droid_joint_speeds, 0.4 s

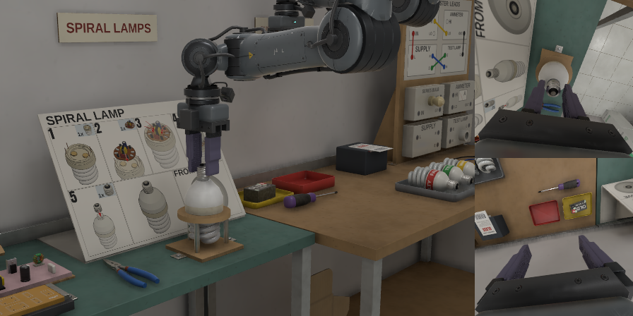R joints 33 -4 5 72 -22 -106 19, 603 -218 339, 0 0 -100, 0 100 0, 94. L joints -1 -1 -9 91 52 -89 51, 400 248 166, 1 0 -100, -100 -7 -1, 36. Torso joints 786. Base. Camera -459 988 415, 70 -68 -20, -70 -72 0

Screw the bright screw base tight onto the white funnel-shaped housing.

[-0.01, 0.00, 0.00, 0.00, 0.00, 0.01, 0.00, 0.00, 0.14, -0.06, -0.03, -0.16, 0.70, 0.02, 0.99, 0.62, 0.003, 0.000, 0.000, 0.000]
